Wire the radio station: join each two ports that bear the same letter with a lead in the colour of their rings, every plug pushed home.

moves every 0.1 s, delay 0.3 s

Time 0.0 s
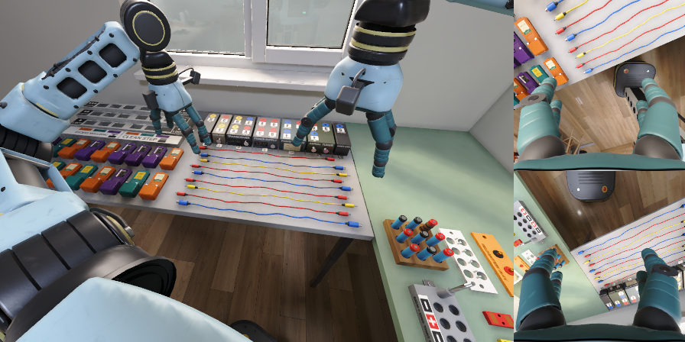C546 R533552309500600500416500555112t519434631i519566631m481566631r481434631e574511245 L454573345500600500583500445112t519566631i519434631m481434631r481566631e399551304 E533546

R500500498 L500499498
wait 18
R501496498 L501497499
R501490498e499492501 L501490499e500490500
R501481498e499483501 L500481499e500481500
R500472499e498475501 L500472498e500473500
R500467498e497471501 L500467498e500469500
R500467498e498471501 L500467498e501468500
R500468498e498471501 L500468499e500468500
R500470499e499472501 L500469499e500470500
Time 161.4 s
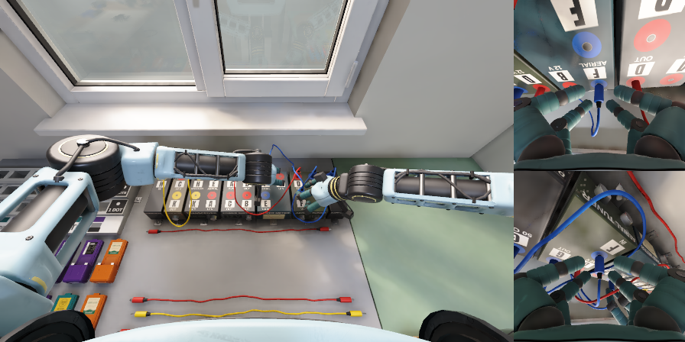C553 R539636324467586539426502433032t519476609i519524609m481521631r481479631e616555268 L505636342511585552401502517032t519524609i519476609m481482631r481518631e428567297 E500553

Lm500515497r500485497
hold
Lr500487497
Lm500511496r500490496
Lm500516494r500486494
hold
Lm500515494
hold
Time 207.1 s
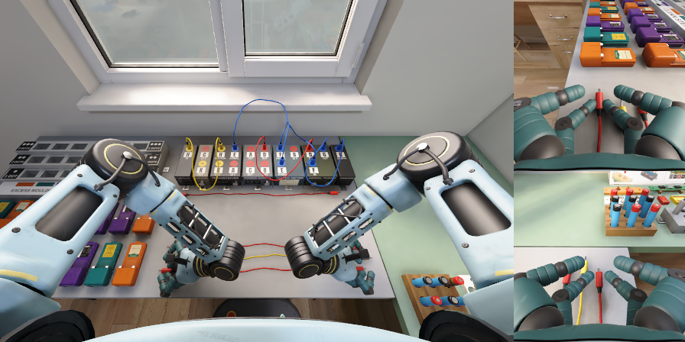C553 R572645274587550501501500400032t519476609i519524609m481515631r481484631e575565296 L435652274413550501501500600032t519524609i519476609m481488632r481512632e435570297 E500553

R499516499
R499512500
hold
R500503500
hold
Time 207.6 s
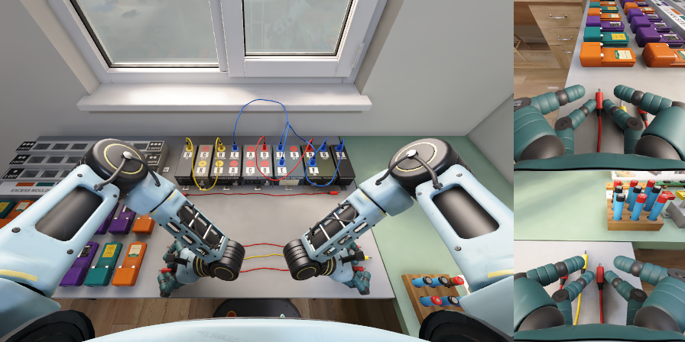C553 R572651275587550503503500400032t519476609i519524609m481515631r481484631e573569296 L435652274413550501501500600032t519524609i519476609m481488632r481512632e435570297 E500553

Rr500501500
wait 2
Rm500484496r500517496
Rm500483495r500518495
Rm500486496r500514496
Rm499488496r499512496
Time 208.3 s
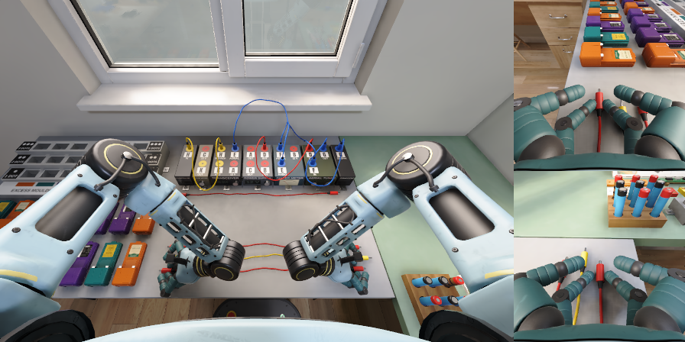C553 R572652275586550503503500400032t519476609i519524609m481515631r481484631e573570295 L435652274413550501501500600032t519524609i519476609m481488632r481512632e435570297 E500553

Rm499488496r499512496
Rm499488496r499512496
R500501499m498488496r499512496
Rm498488495r499512495
Rm498488495r499512495
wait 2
R497495502 L500497501
R493487507 L502492504500499500500
R484474518502502502500 L506482510502497498500
R476463528505505506500 L510474516505495494500
R470458536510510512500 L512470521511489487500
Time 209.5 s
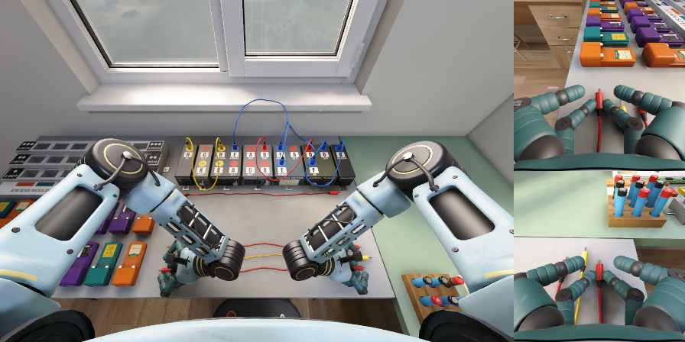C553 R571652275586550503503500400032t519476609i519524609m481512632r481489632e573570296 L435652274413550501501500600032t519524609i519476609m481488632r481512632e435570297 E500553

R469458540514515517500 L512469524516484481500
R469461542517518521500 L512472526521479476500
R469465542519520523500e523464494 L511475526523478474500e451460490
R468468542520520524500 L511478526524477473500e452465484
R468471542520520524500 L512481527524477472500
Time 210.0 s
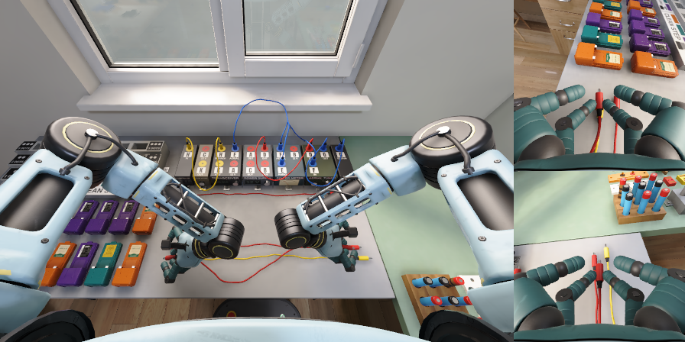C553 R562638287579561499491510401032t519476609i519524609m481512632r481489632e576559297 L439642281422562497487489599032t519524609i519476609m481488632r481512632e428560298 E500553

R467473543520520524500 L512483528524476472500
R467475544520520524500 L513485529523477472500
R467476544520520524500 L513486529523477472500
R466478544519520524500 L513488529523477473500
R466479544520520524500e505494497 L514489530524476472500
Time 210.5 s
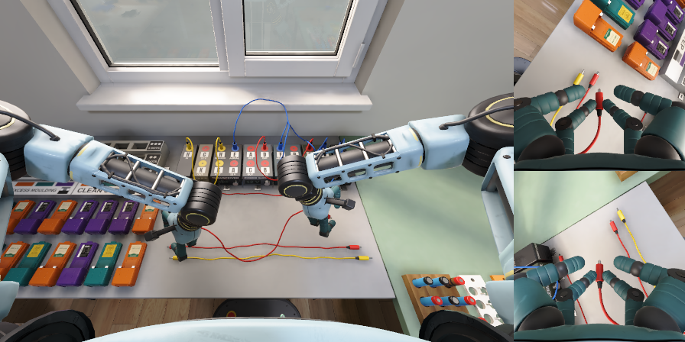C553 R548626305555584500458527413032t519476609i519524609m481512632r481489632e585547294 L445634293452588501449471581032t519524609i519476609m481488632r481512632e408546292 E500553

R465481545520520524500e503494498 L515490531524476472500
R464483546520520524500 L515491532524477472500
R463485547520520525500 L516492533524477473500
R461487548520521526500 L517492534523478474500
R459489551521521526500 L518492537521480475500
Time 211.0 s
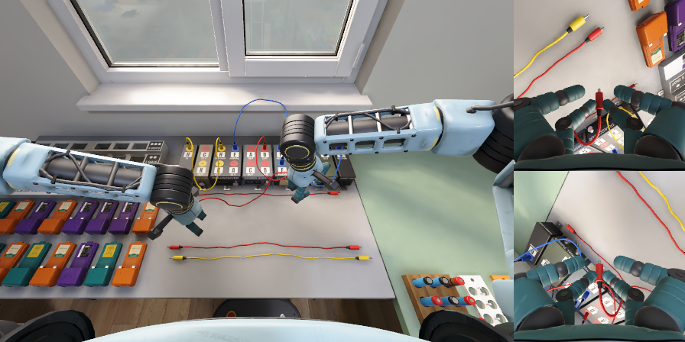C553 R534618323527595513427529438032t519476609i519524609m481512632r481489632e588544292 L451630306484596521417476550032t519524609i519476609m481488632r481512632e393545281 E500553

R456491555522522527500 L518491540516485481500e500505501
R453494559521521526500 L518490543511491488500
R452500562517517521500 L518490546
R452508564513511515500 L518490548
R455522562508506509500 L517491549
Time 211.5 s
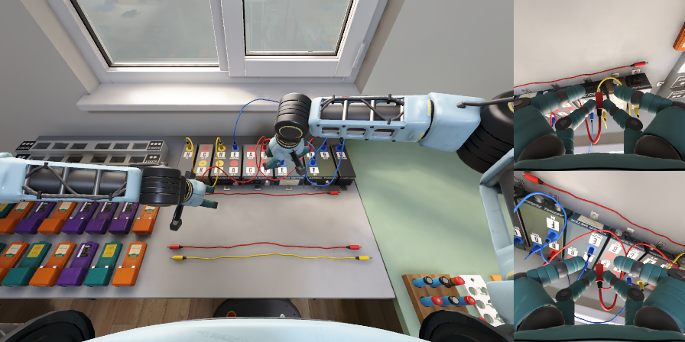C553 R517613345501593536406513469032t519476609i519524609m481512632r481489632e586546294 L458627321506589546402496520032t519524609i519476609m481488632r481512632e387549275 E500553

R458536556 L516494549
R468548543 L514500544
R478553529e445533499 L512506538
R489545515 L508510525
R495532506 L505510514
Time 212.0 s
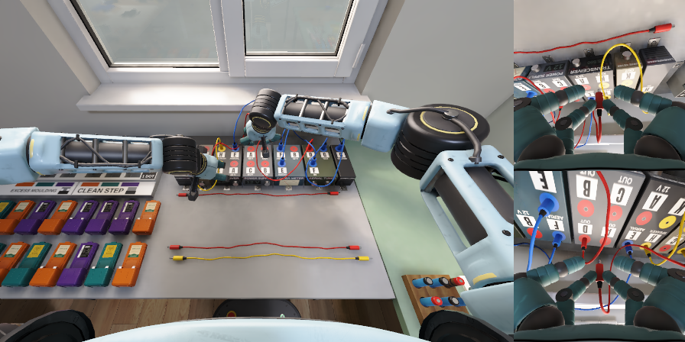C553 R499620370491588548401499483032t519476609i519524609m481512631r481489632e567554299 L465624340507587549402498518032t519524609i519476609m481489632r481512632e395548283 E500553

R499519500 L503507505
R500511498 L502505501
R500506498
R500503499
R501502499
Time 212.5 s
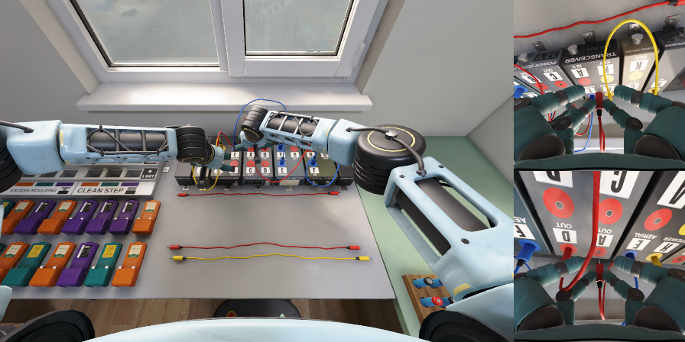C553 R494634376491587549402499483032t519476609i519524609m481512631r481489632e553563298 L468627349507587549402498518032t519524609i519476609m481489632r481512632e401550288 E500553

L501500499
hold
hold
hold
hold
hold
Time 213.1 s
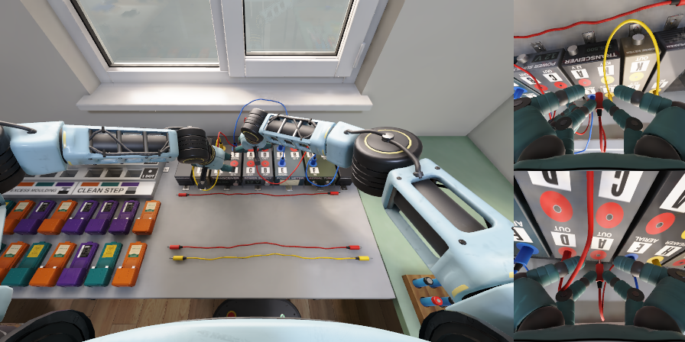C553 R494635376491587549402500483032t519476609i519524609m481512631r481489632e552564298 L468628349507587549402498518032t519524609i519476609m481489632r481512632e402550288 E500553

R502499498 L501499499
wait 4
R502502499501500499500
R503506498502500498500
R503508498
R502509498
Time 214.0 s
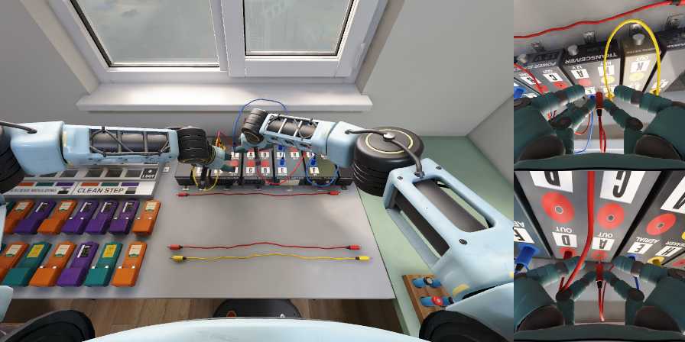C553 R495635376491587549402500483032t519476609i519524609m481512631r481489632e553564298 L468627349507587549402498518032t519524609i519476609m481489632r481512632e402550288 E500553

R502507497
R501505496
R500503498
R499502500
R500502502
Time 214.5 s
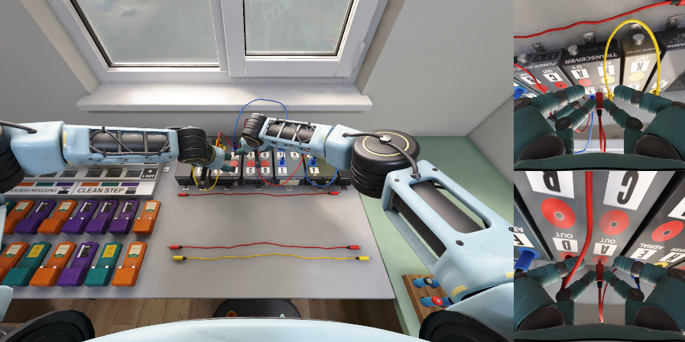C553 R495638376493586551402502483032t519476609i519524609m481512631r481489632e552566298 L468627349507587549402498518032t519524609i519476609m481489632r481512632e402550288 E500553

R501501502500500500500
R503501501
R504501499
R503501498
R501501498
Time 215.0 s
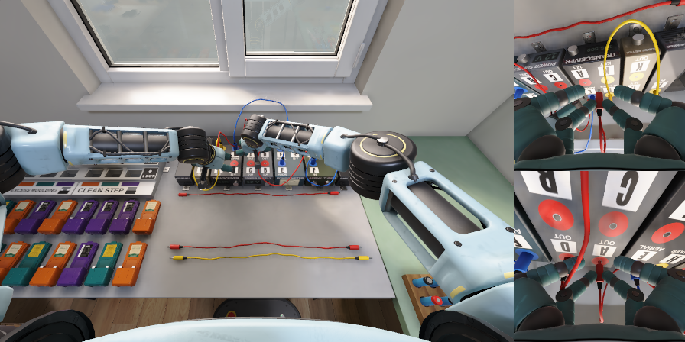C553 R495638376493586551402502483032t519476609i519524609m481512631r481489632e552566298 L468627350507587549402498518032t519524609i519476609m481489632r481512632e402550288 E500553

hold
hold
hold
R501502499500500499500
R501502498500500498500
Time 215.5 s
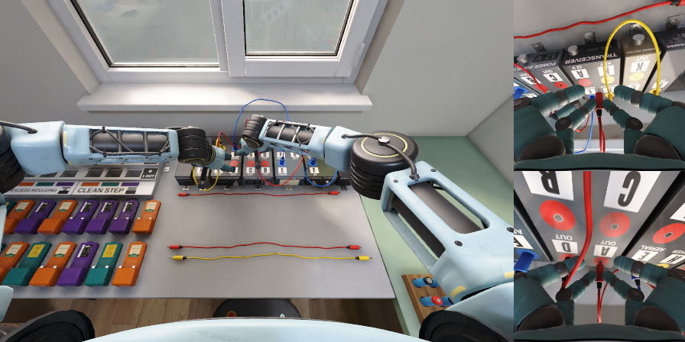C553 R495638376493586551402502483032t519476609i519524609m481512631r481489632e552566298 L468627350507587549402498518032t519524609i519476609m481489632r481512632e402550288 E500553

R501503497
R501503497500500498500
R500502498
R499502500
R500501501
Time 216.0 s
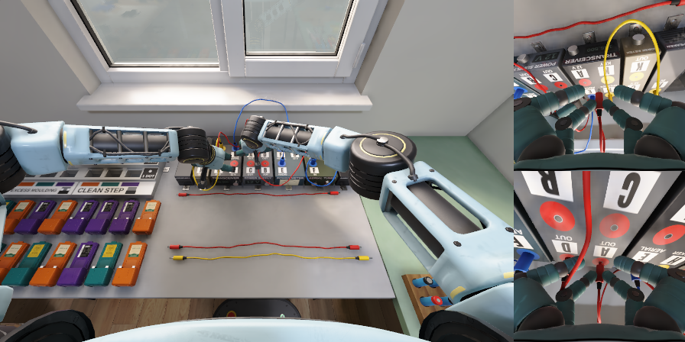C553 R495639376494586551402503483032t519476609i519524609m481512631r481489632e552566298 L468627350507587549402498518032t519524609i519476609m481489632r481512632e402550288 E500553

R501501502
R503501501
R504501499
R503501498
R501501498
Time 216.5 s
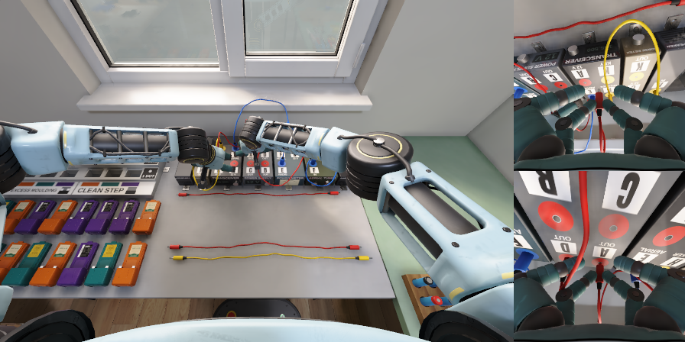C553 R495639376495585552402505483032t519476609i519524609m481511631r481489632e550567297 L468627350507587549402498518032t519524609i519476609m481489632r481512632e402550288 E500553

hold
R500500499
hold
hold
Rm500505500r500495500
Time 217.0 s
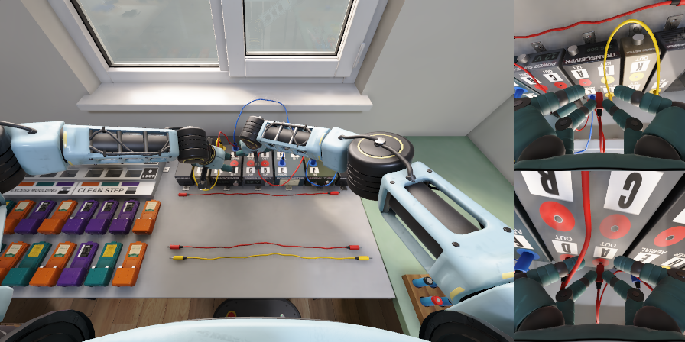C553 R495639376495585552402505483032t519476609i519524609m481511631r481489632e551567297 L468627350507587549402498518032t519524609i519476609m481489632r481512632e402550288 E500553

Rm500508500r500492500
Rm500510500r500491500
Rm500506500r500494500
Rm500499500r500500499
Rm500496500r500503500
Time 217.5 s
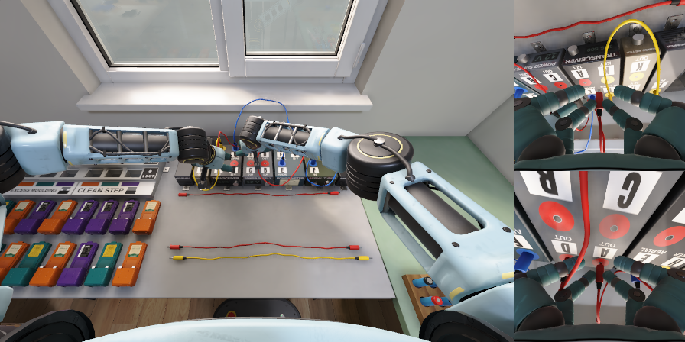C553 R495639376495586551402505483032t519476609i519524609m481514631r481486631e551567297 L468627350507587549402498518032t519524609i519476609m481489632r481512632e402550288 E500553

hold
hold
hold
R501495499499500502500
R501491500498500504500
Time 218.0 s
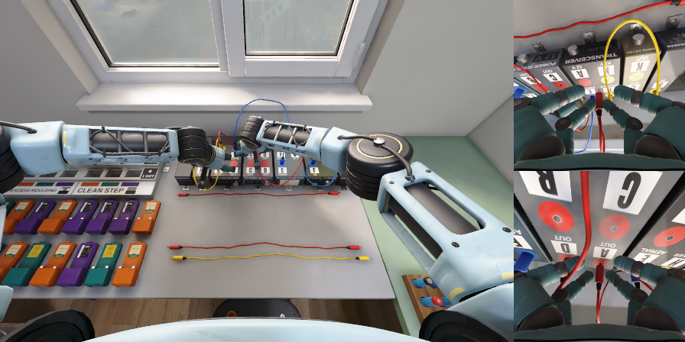C553 R495639376495586551402505483032t519476609i519524609m481517631r481483631e550567297 L468627349507587549402498518032t519524609i519476609m481489632r481512632e402550288 E500553

R502488501497500505500
R501488501497500506500
R501491500
R501494500
R501497499499500501500
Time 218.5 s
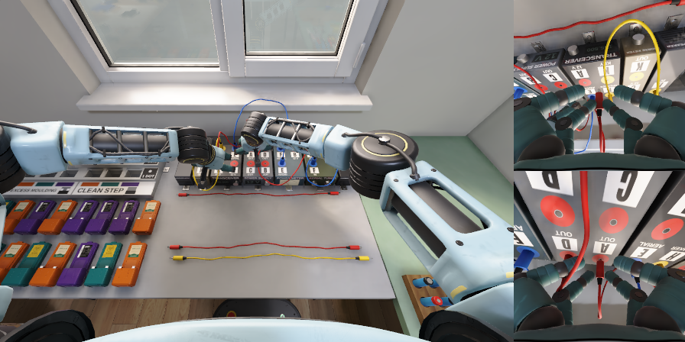C553 R495637376492587549401501483032t519476609i519524609m481516631r481484631e552566297 L468627349507587549402498518032t519524609i519476609m481489632r481512632e402550288 E500553

hold
hold
hold
Rm500492500r500507500
Rm500487497r500513496
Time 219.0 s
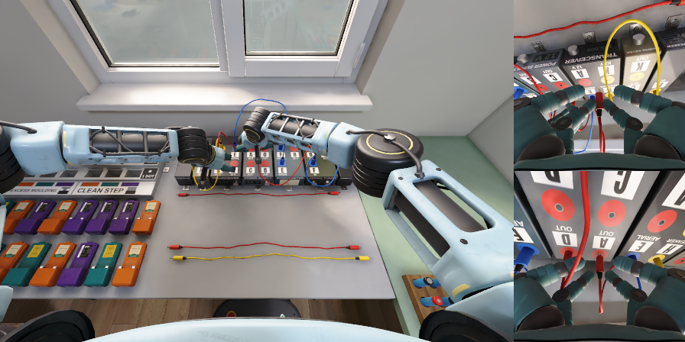C553 R495635376490587548402498483032t519476609i519524609m481516631r481484631e553565298 L468627349507587549402498518032t519524609i519476609m481489632r481512632e402550288 E500553

hold
Rm500491496
Rm500486493r500513493
Rm500485492r500516492
hold
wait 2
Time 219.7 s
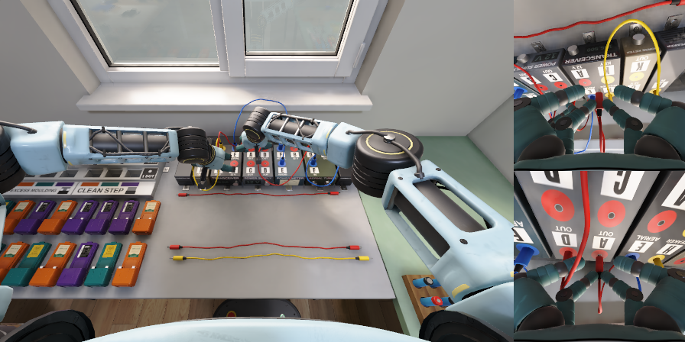C553 R495635376489587548402497483032t519476609i519524609m481509630r481491630e553565298 L468627349507587549402498518032t519524609i519476609m481489632r481512632e402550288 E500553

hold
hold
R501498498
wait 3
R500503498502500499500
R500507497503500498500
R500512497
R501516496501500498500
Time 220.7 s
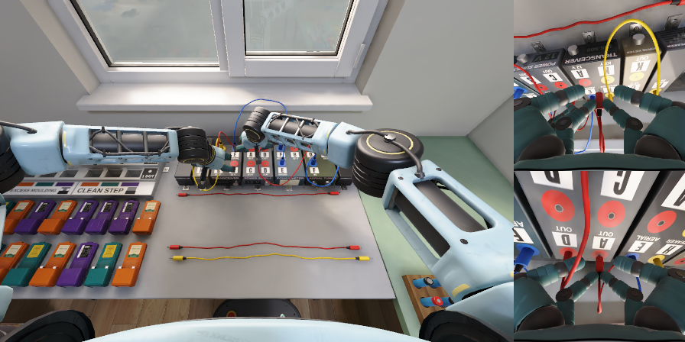C553 R495635376490587548402498483032t519476609i519524609m481509630r481491630e553565297 L468627349507587549402498518032t519524609i519476609m481489632r481512632e402550288 E500553

R502518498 L501500500
R502517499
R501514500
R501513501
R501513501
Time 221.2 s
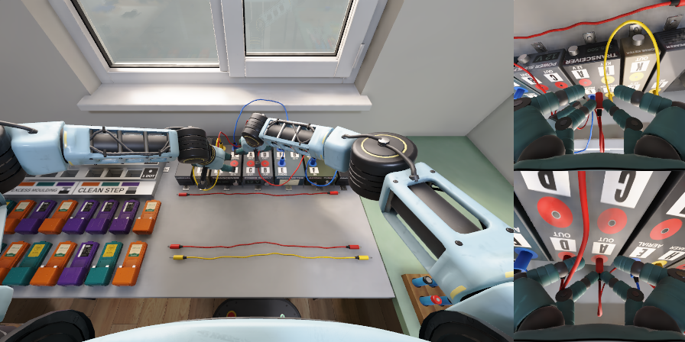C553 R495638377491586551401500483032t519476609i519524609m481509629r481492629e552567298 L468627350507587549402498518032t519524609i519476609m481489632r481512632e402550289 E500553

R501512501
R501505500
R501498499
R501496499
hold
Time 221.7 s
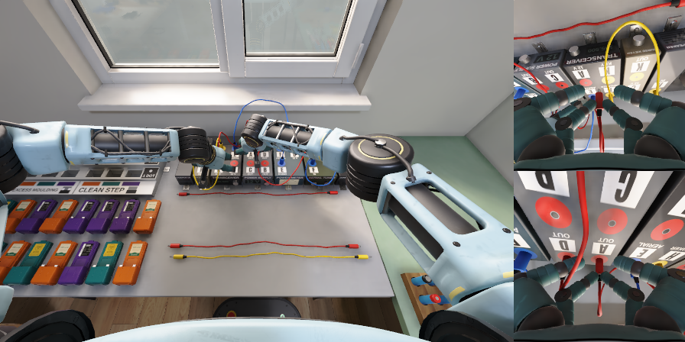C553 R494638378491585552401500483032t519476609i519524609m481508629r481491629e551568299 L468627351507587549402498518032t519524609i519476609m481489632r481512632e402551290 E500553

hold
hold
hold
Rm500485493
Rm500509499r500488499
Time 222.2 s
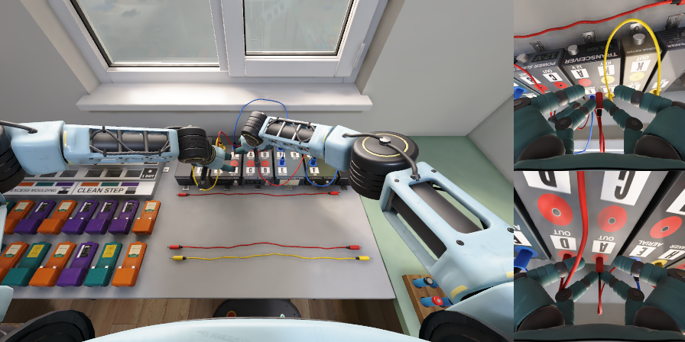C553 R495637376492586550401500483032t519476609i519524609m481509629r481492630e552566297 L468627350507587549402498518032t519524609i519476609m481489632r481512632e402550288 E500553

Rm500512499r500489498
Rm500511498r500490497
Rm500507500r500494500
Rm500500502r500500502
Rm500497502r500502503
Rm500496502
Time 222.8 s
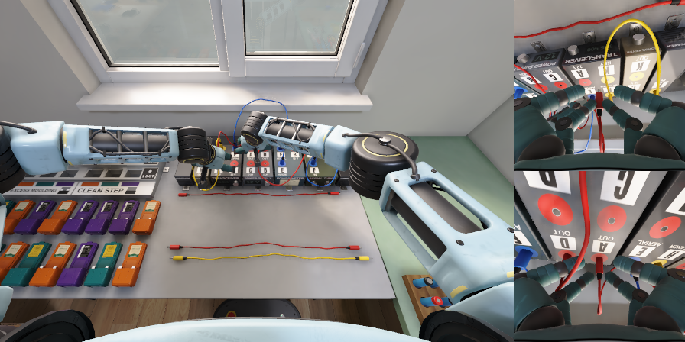C553 R495637376492586550401501483032t519476609i519524609m481517629r481483628e552566297 L468627349507587549402498518032t519524609i519476609m481489632r481512632e402550288 E500553

Rr500502502
hold
hold
R503499499500492500500r500501500e505497501
R504499499500485500500
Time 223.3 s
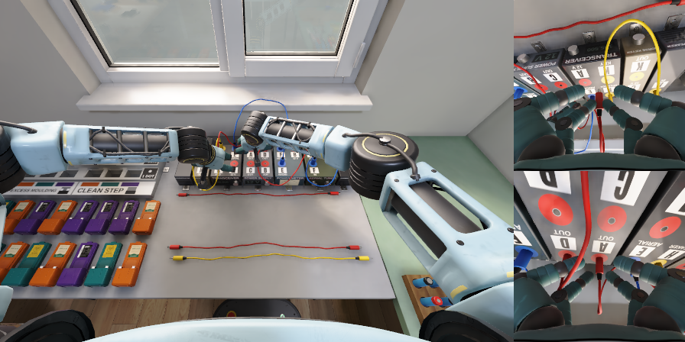C553 R495637376492586550401501483032t519476609i519524609m481516631r481484631e552566297 L468627349507587549402498518032t519524609i519476609m481489632r481512632e402550288 E500553

R506499500500479500500
R507499501500476501500
R507500501500475501500
R506500501500474501500
R506500502500475501500
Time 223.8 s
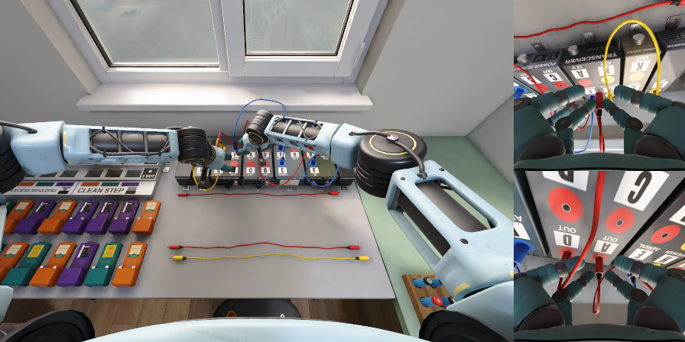C553 R495637376484586548405501468032t519476609i519524609m481516631r481484631e555565298 L468628349507587549402498518032t519524609i519476609m481489632r481512632e402550288 E500553

R505500502501476501500
R504500501501482500500
hold
R501499499500496500500
hold
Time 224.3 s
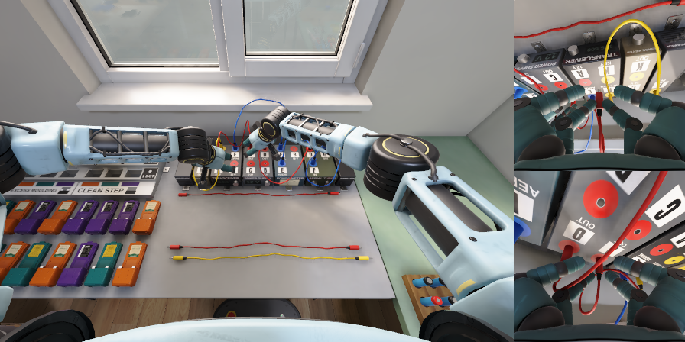C553 R497637377469586540422500438032t519476609i519524609m481516631r481485631e560568297 L468628349507587549402498518032t519524609i519476609m481489632r481512632e402550288 E500553

hold
R501500498
hold
hold
R501498499
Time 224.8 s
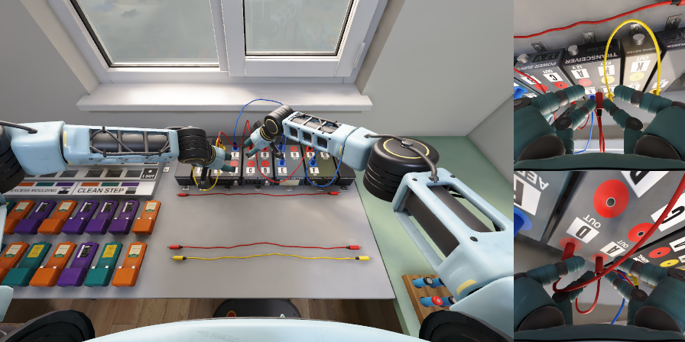C553 R497637377467586538425501433032t519476609i519524609m481516631r481485631e561568297 L468628349507587549402498518032t519524609i519476609m481489632r481512632e402550288 E500553

R501493498 L502496496
R502484498 L504492495
R505471496 L512489502497499500500
R507458494e519478503 L519489510494499501500e524492513
R511453492e523475503 L524497517495500501500
R515455491e525476501 L524506519499500500500
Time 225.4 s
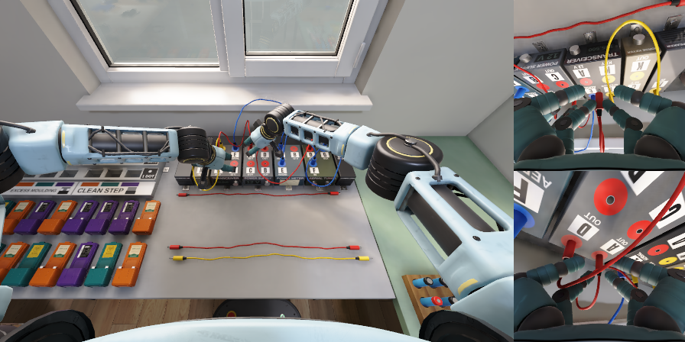C553 R497635377467586538425501434032t519476609i519524609m481516631r481485631e562568297 L468626349507587549402498518032t519524609i519476609m481489632r481512632e402550288 E500553

R522466487e530482498 L519519516503500499500
R525478485e532487495 L512526512505500499500
R521493487 L507526507
R514503491 L503519503
R506507495 L501512501
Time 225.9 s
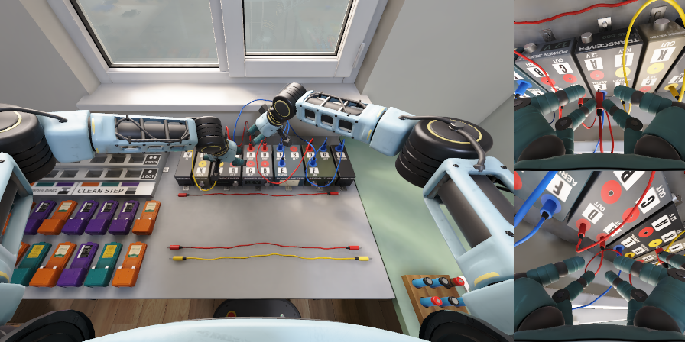C553 R503619374467586538425501434032t519476609i519524609m481516631r481485631e571559297 L476628355507589546402499517032t519524609i519476609m481489632r481512632e411550293 E500553

R502506497
R500504498 L500503499
L500501499
hold
R501500499
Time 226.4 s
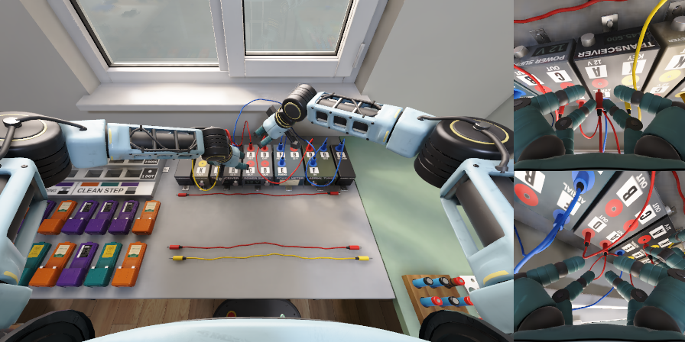C553 R507619371466586538425500433032t519476609i519524609m481516631r481485631e578558296 L478635357507587548402499518032t519524609i519476609m481489632r481512632e414554294 E500553

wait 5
R499499499
R499500499 L499499499
hold
hold
hold
L499502498502500500500
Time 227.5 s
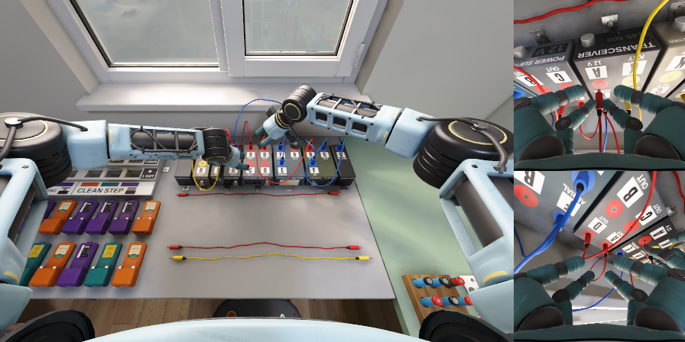C553 R507620371467586538425500433032t519476609i519524609m481516631r481485631e578558296 L478635357507587549402499518032t519524609i519476609m481489632r481512632e414554294 E500553

L499505498
L499508498502500500500
L499509498
L499507497
L499505497
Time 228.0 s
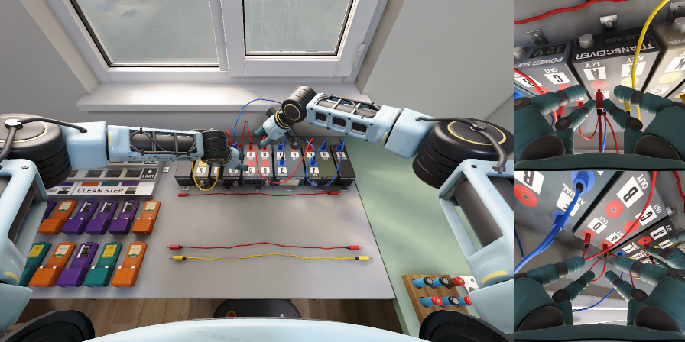C553 R507620371467586538425500433032t519476609i519524609m481516631r481485631e578558296 L477636357507586550402498518032t519524609i519476609m481489632r481512632e413555294 E500553

L498503498
L498502500
L499502502
L501502503
L502502501
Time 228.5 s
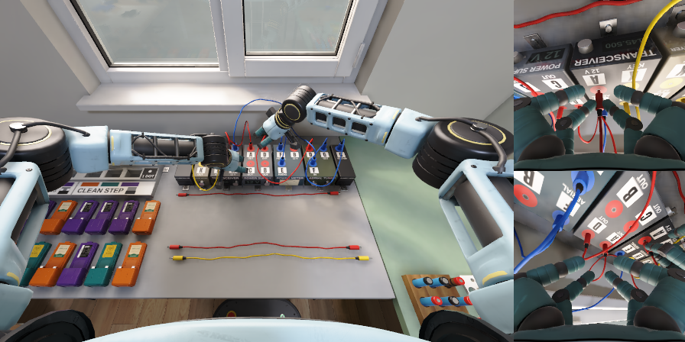C553 R507620372467586538425500433032t519476609i519524609m481516631r481485631e578558296 L477638356508586551402498518032t519524609i519476609m481489632r481512632e413556294 E500553

L502502498
hold
L500502498
R500499499 L499501499
hold
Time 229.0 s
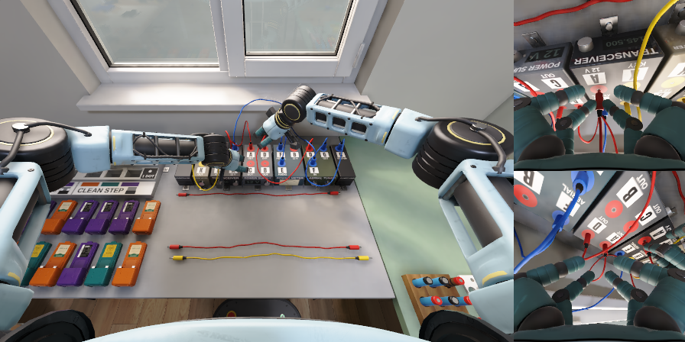C553 R507620372467586538425500433032t519476609i519524609m481516631r481485631e578558296 L477638357508586551402498518032t519524609i519476609m481489632r481512632e414557295 E500553

hold
hold
L500502499500500500500
L501502499500500499500
L501503497
L500503497
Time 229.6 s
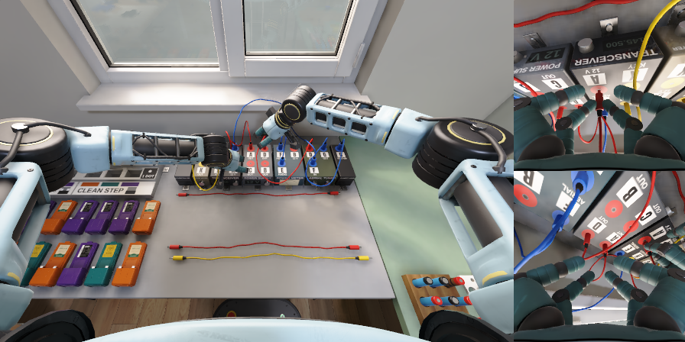C553 R507620372467586538425500433032t519476609i519524609m481516631r481485631e578558296 L477638357508586551402498518032t519524609i519476609m481489632r481512632e413557294 E500553

L499503498
L498503500
L500502502
L501502502
L503502501
